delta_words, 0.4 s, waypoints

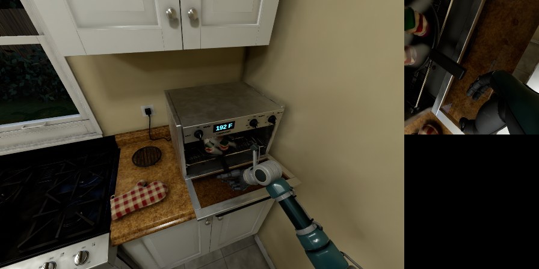R 87 562 415, -90 40 19, 44 80 41, 40, tips 15 19 124, 23 74 125, 6 74 125, -10 40 66, -21 39 59. Base. Head -14 37. Camera 1616, 0 61 79, 100 0 0

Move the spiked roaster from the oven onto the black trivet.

R left 14 down 2 near 7 tipnear 18 ccw 15 tipleft 17 open 1t500501499r500500500l500500500 B500500500
